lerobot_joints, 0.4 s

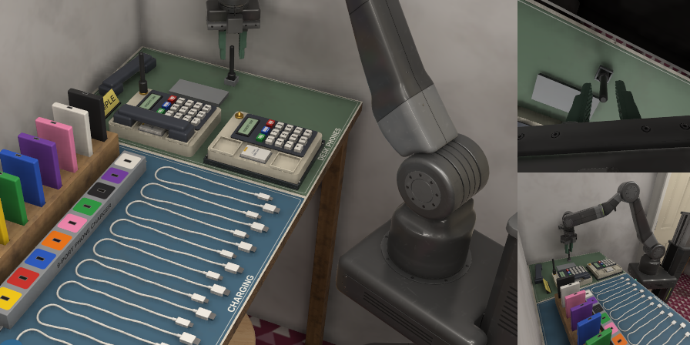R joints 1 45 66 -3 67 39, 660 -81 79, 5 -4 -100, -62 -79 0, 30. Torso joints 373. Base. Camera -466 1027 1013, 53 -57 -63, -71 -70 3
{"j1.pos": 0.6, "j2.pos": 44.6, "j3.pos": 65.7, "j4.pos": -2.6, "j5.pos": 66.6, "j6.pos": 38.6, "grip.pos": 27, "t1.pos": 372.7, "forward.pos": 0.0, "left.pos": 0.0, "turn_left.pos": 0.0}

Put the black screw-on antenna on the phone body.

{"j1.pos": 0.5, "j2.pos": 46.4, "j3.pos": 67.5, "j4.pos": -2.7, "j5.pos": 62.9, "j6.pos": 38.9, "grip.pos": 27, "t1.pos": 372.7, "forward.pos": 0.2, "left.pos": 0.0, "turn_left.pos": 0.0}
